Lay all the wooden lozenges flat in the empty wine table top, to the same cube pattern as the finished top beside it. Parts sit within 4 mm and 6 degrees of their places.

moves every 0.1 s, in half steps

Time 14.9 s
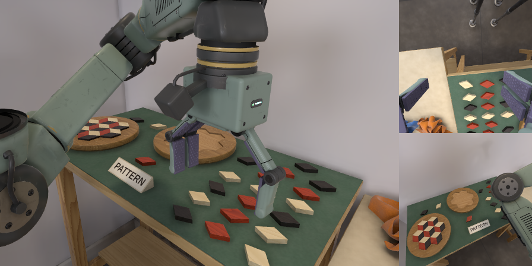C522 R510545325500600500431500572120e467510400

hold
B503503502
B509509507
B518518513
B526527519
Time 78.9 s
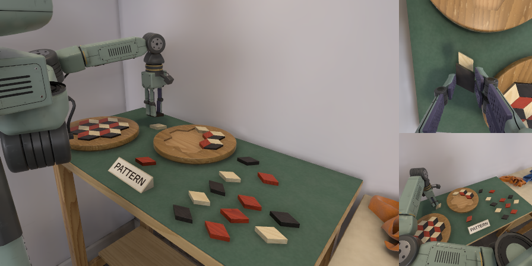C522 R463580507499600500445500416033e387534457

R593500438499474498500
R593500438499474498500
R596500435500474500500
R593500438500474500500
R593500438499474498500
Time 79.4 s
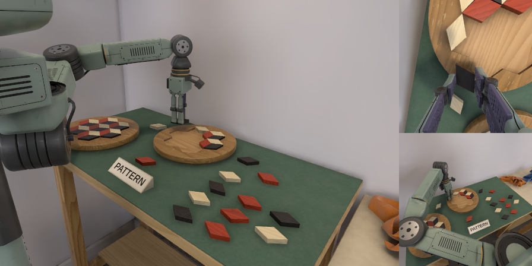C522 R488580490499600500467500406033e402531461

R585502443499476498500
R573504451500478500500
R551506465500482500500
R533508478499488498500
R517506489
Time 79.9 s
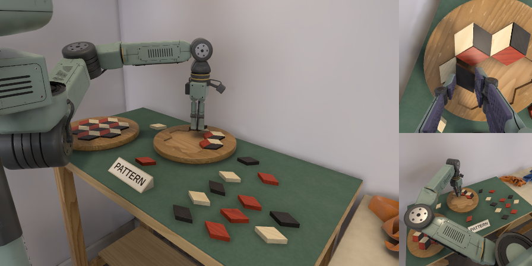C522 R503582479500600500483500401033e414529463

Re502508503
hold
hold
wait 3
R498498501
hold
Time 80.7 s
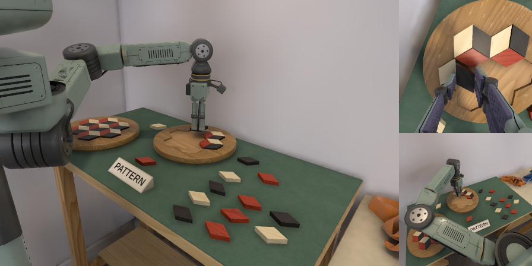C522 R503582479500600499483499401033e415530464

hold
hold
R500510500
R500518500
R501518502
R501510502
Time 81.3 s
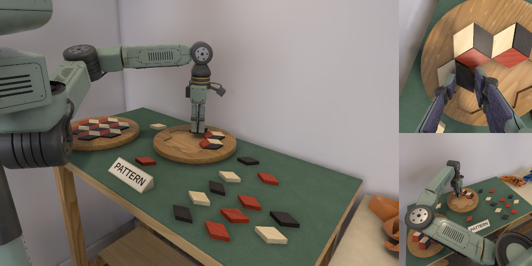C522 R503584480500600499483499401033e415531464

R506506501
R509504503
R508506502
R503506501
R500504500
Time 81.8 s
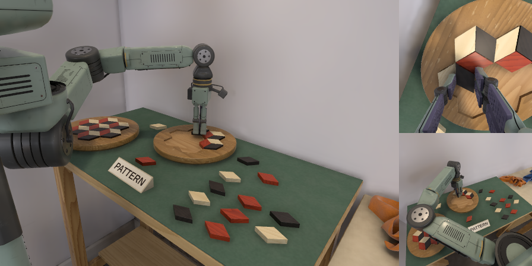C522 R505586480500600499483499401033e416532464

R501502502
hold
R500502500500500500510
R500500500502500499503
hold
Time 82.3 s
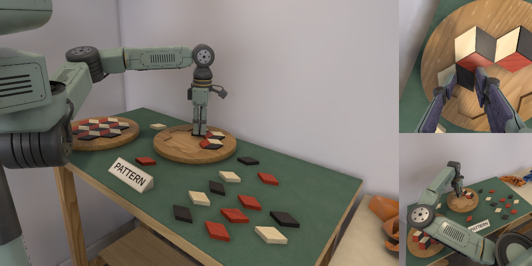C522 R505586480500600500483500401040e416532464

hold
hold
hold
hold
R500488500
R501474497498500501506
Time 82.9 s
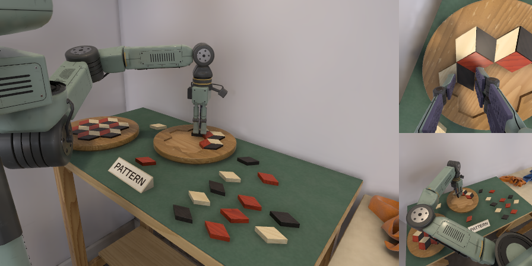C522 R505584480500600500483500401036e416532464

R506472484500498500500
R511480466500496500500
R517488443
R525494426500498500500
R530498412500496500500
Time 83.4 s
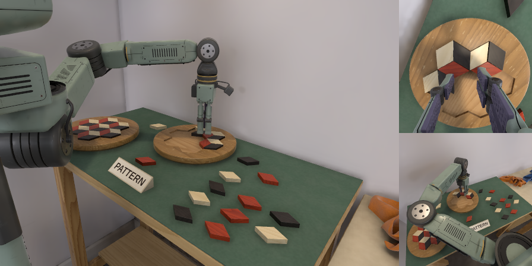C522 R509580466500600500485500401043e418528463

R530498408
R530498408500496500500
R530500408498496501500
R528500406498496501500
R530500408500496500500
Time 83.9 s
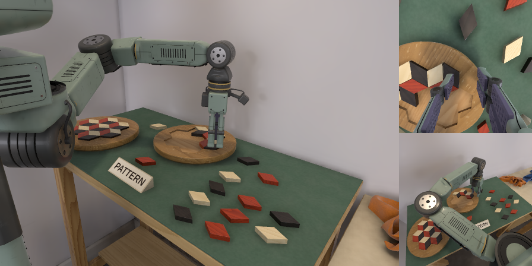C522 R517580441500600500489500401043e428524462

R530504405499496498500
R528510409499496498500e555512496
R526516420e557534503
R524520431498496501500e552526499
R518516447e537506494
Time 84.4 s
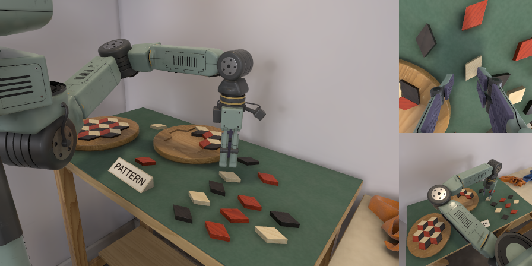C522 R524584419500600500493500400043e442526460

R511510466e521500495
R506506484e511502498
Re501504502
R500500500
hold
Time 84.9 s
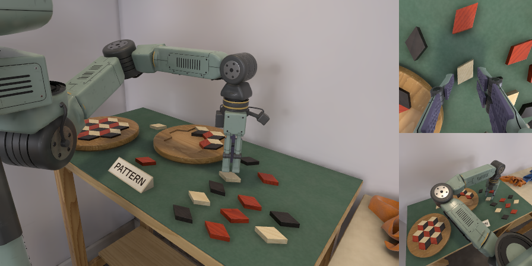C522 R525585416500600500493500400043e446527460

R500502500
R500518500
R501534502499500498500
R501534502
R498526501
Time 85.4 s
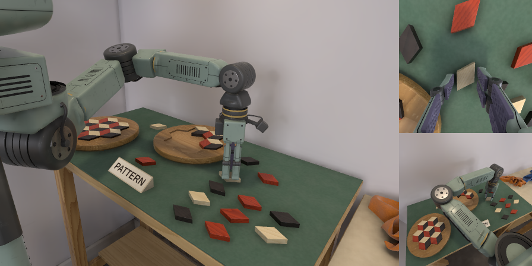C522 R525591416500600499493499400043e446529460

R499514498
hold
hold
R501500502500500500483
hold
hold
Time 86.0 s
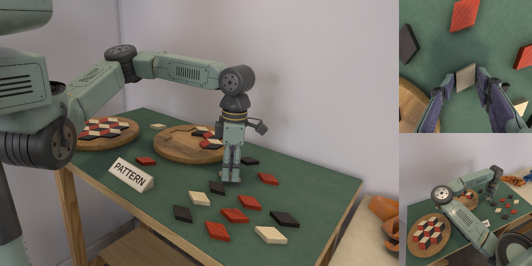C522 R525592416500600499493499400039e446530461

hold
hold
hold
hold
hold
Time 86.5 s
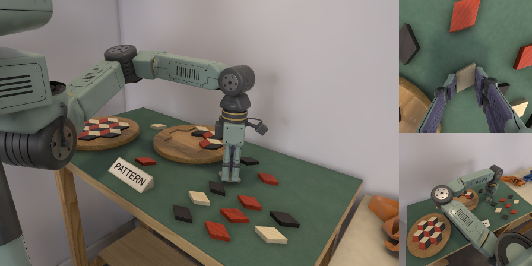C522 R525592416500600499493499400033e446530461

R500480500
R497462502
R491454516500502500500
R486458533
R477468556500504500500
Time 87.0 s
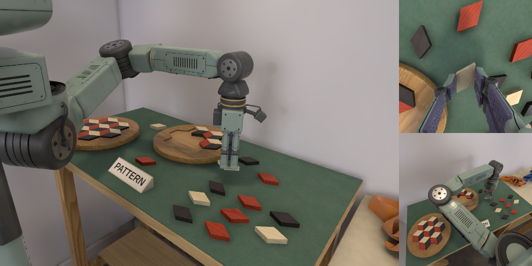C522 R523583420501600499492499400033e442526460

R469478576
R462488591501504502500
R460496592501504502500
R462500593501504502500
R460500594500504500500
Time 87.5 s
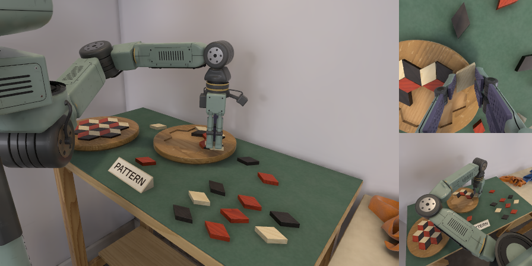C522 R514580443500600499488500401033e426529463

R462500593500506500500
R462500593
R465502584503504501500
R470504573503504501500
R478508553
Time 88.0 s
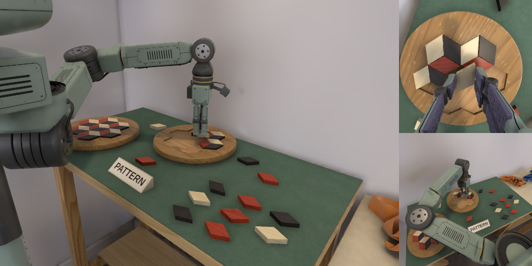C522 R504580466500600500484500401033e415532464

R485508534500502500500
R492506517
R498502504
hold
hold
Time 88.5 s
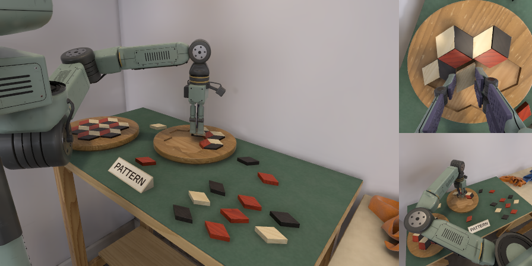C522 R502582471500600500483500401033e413533464

hold
hold
R500508500
R500516500
R500518500
R502512499
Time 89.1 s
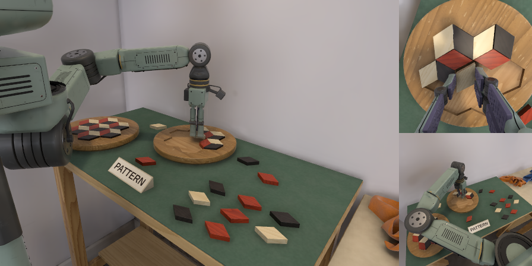C522 R502584471500600500483500401033e413534464

R504508502
R508508504
hold
R503504501
hold
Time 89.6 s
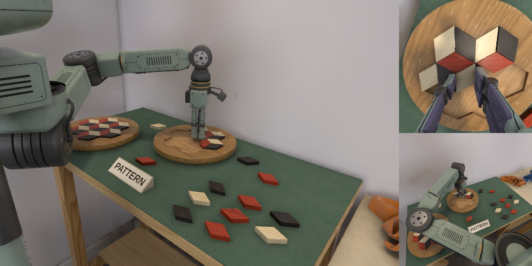C522 R503586471500600500483500401033e414535465

R499500498500500500510
R499500498500500500503
hold
hold
hold
hold
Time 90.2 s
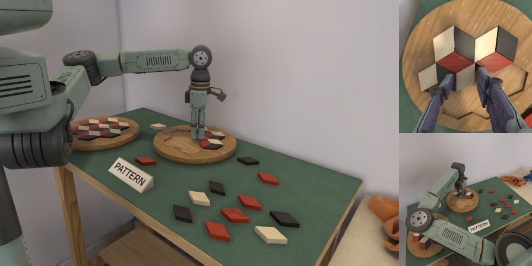C522 R503586471500600500483500401044e413535465

hold
hold
hold
hold
R500488500
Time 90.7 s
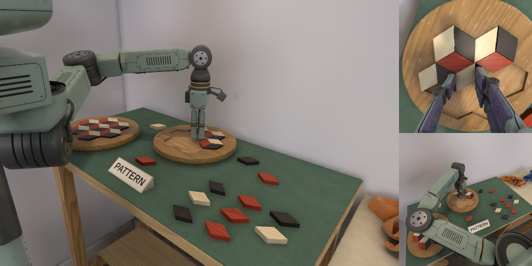C522 R503586471500600500483500401036e413535465

R502474499500502500506
R515472490500512500500
R530480477500522500500
R550488459501530502500
R565492447501534502500
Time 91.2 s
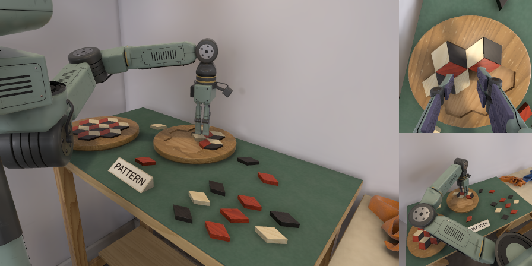C522 R509580467500600500470500405043e420533464

R577496436500536500500
R581500434499534498500
R582504433499534498500e587510492
R581508434500534500500
R572516442502532499500
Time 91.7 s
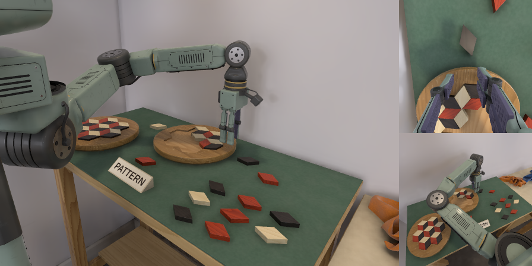C522 R530581449499600500441499420043e442533463

R562520449502532499500
R545518463499524498500
R529512475499516498500
R514506488
hold
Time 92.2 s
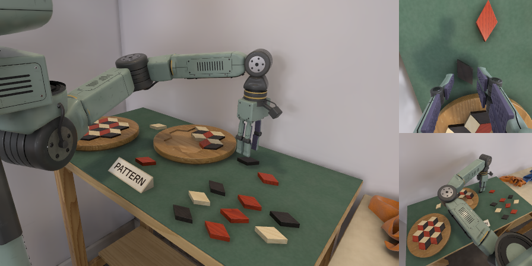C522 R541585440500600500426500433043e454536460

R500500500500500500500
hold
R500502500
R498518501
R498534501
R499536503
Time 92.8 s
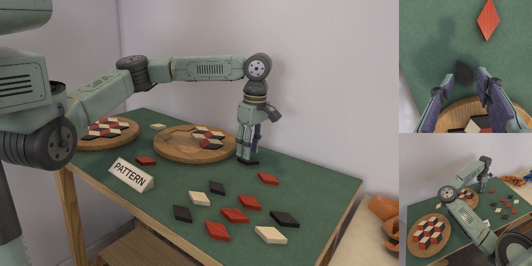C522 R541588440500600500426500433043e454537460

R501526502
R500514500
hold
hold
R500500500500500500483
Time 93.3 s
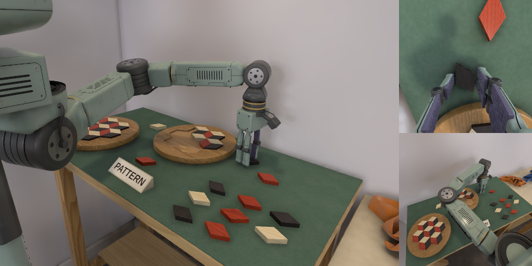C522 R541592440500600500426500433043e454539460

hold
hold
hold
hold
hold
